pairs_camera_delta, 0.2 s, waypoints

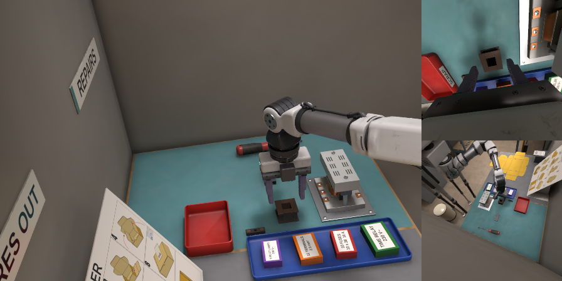R 181 132 1106, 13 83 54, 99 -14 -2, 64. Base. Camera 785, -13 -84 -53

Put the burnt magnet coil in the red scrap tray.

position x=+0 y=+3 z=+3 rotation rx=+0.0 ry=+0.1 rz=+0.0 | base forward=+0 left=+0 turn_left=+0.0
